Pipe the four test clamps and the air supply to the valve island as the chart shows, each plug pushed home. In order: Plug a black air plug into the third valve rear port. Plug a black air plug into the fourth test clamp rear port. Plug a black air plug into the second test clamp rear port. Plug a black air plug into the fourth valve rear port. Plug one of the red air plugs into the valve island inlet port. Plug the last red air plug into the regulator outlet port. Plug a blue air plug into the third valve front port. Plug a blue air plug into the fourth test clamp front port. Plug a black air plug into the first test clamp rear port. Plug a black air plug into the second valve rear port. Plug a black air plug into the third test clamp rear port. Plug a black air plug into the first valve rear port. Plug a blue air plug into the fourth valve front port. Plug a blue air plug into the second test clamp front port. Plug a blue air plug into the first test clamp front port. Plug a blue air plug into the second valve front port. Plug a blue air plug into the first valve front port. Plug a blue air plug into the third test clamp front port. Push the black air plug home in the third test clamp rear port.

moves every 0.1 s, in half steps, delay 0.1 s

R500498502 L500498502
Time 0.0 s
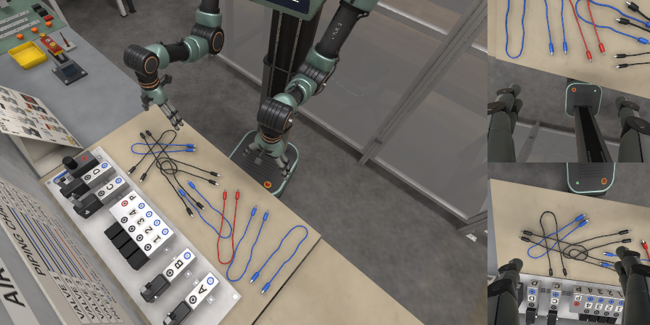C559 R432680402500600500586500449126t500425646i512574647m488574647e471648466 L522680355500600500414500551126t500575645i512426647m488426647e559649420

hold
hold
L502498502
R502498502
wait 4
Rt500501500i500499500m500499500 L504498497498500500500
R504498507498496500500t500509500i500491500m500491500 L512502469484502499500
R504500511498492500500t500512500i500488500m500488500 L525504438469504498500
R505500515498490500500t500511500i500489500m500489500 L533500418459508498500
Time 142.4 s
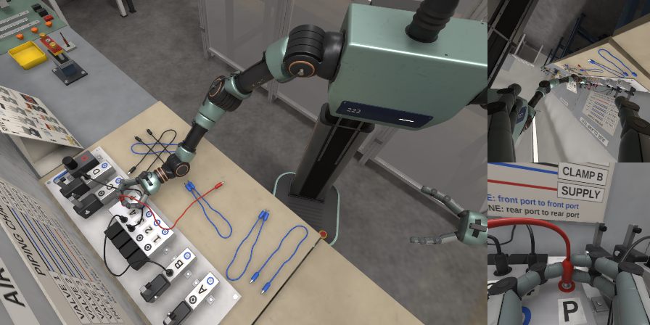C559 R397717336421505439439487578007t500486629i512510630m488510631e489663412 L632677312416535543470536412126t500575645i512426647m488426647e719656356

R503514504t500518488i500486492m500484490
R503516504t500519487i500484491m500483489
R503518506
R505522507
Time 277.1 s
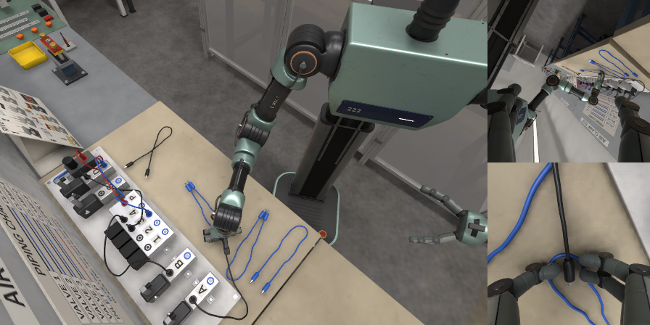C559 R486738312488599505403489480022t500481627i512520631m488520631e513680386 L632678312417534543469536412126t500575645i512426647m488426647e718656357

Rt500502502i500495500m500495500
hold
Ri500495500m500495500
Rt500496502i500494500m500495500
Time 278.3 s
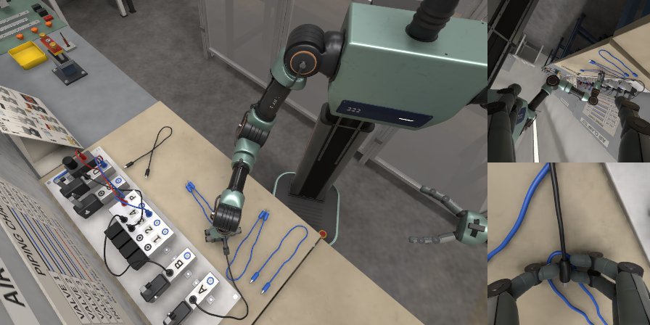C559 R485738312487599505403489480012t500480628i512510631m488508631e513680386 L632678312417534543469536412126t500575645i512426647m488426647e718656357

Rt500505500i500496498m500497498
Ri500495498m500497498
Rt500505499m500497498
Rt500504500
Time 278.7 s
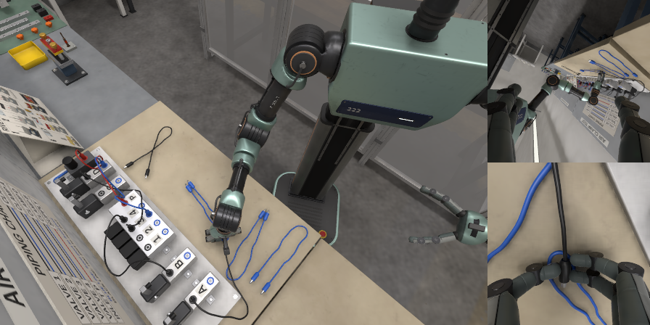C559 R486738312488599505403489480010t500482628i512510631m488507630e513680386 L632678312417534543469536412126t500575645i512426647m488426647e718656357

hold
hold
R500490500496498501500
R499472496490492502500i500495498
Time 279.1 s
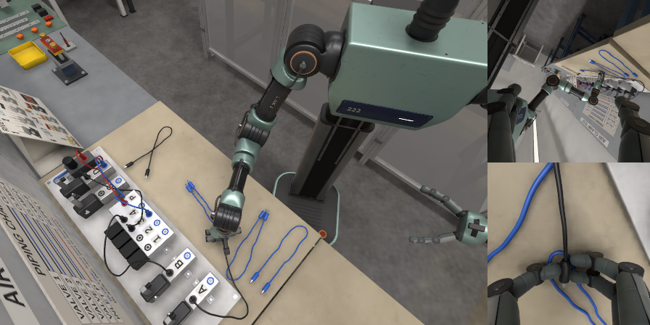C559 R486738312488599504403489480009t500482628i512510631m488507630e513680386 L632678312417534543469536412126t500575645i512426647m488426647e718656357

R496458491481484506500t500504499i500494498
R495450487471478508500i500495498m500496498
R496442480465472509500t500505498i500495498m500495498
R497436472461464510500t500506497i500494497
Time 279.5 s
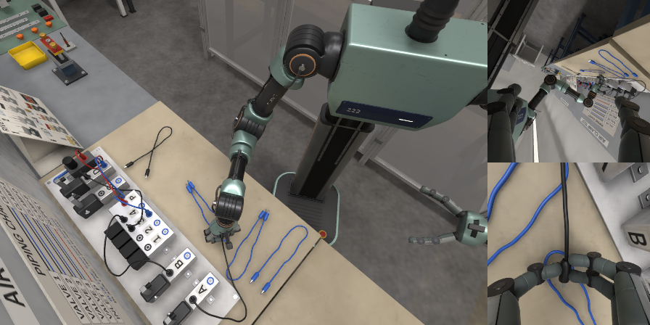C559 R485729308484598487407481470007t500483629i512508631m488507630e510679393 L631678312417534543469536412126t500575645i512426647m488426647e718656357

R493428465459460510500t500507497m500494498
R492422459457456510500i500493497m500494497
R489416453455452511500t500508497m500493497
R486414452455452511500t500509496i500492496
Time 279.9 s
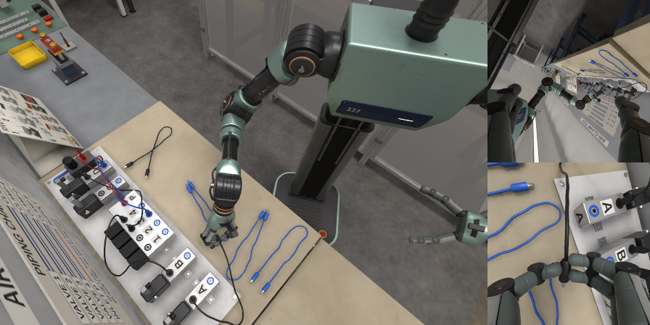C559 R484713299486588454421462452007t500483630i512507631m488506631e498672404 L631678312417534543469536412126t500575645i512426647m488426647e718656357

R475414448455456509500m500492496
R465422448452464505500t500510495i500491495m500491495
R446432454449478498500
R431444462445492490500t500511494i500490494m500490495
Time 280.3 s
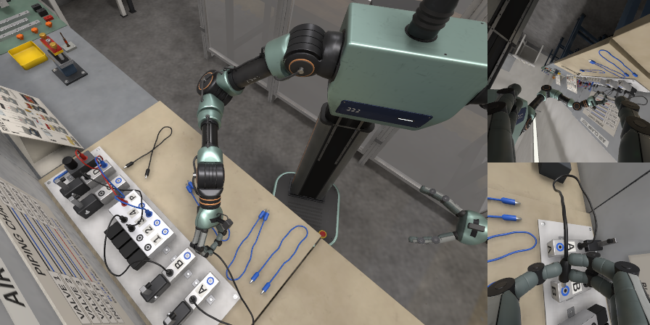C559 R479696288499567426439441448006t500483630i512507632m488506631e481655410 L631678312417534543469536412126t500575645i512426647m488426647e718656357

R422460477446510486500
R423478491450522483500t500512493m500490494
R429492502453530481500t500513493i500489494m500489494
R428502508455540476500
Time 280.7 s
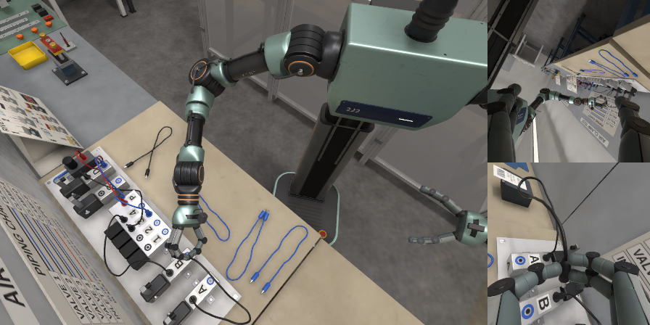C559 R463688282497537407429434476006t500483630i512507632m488506632e475647413 L631678312417535543469536412126t500575645i512426647m488426647e718656357

R437508512457542476500t500514492i500488493m500488493
R444512515461542477500
R449514518466542480500t500515491i500488492m500487492
R447518521466546480500
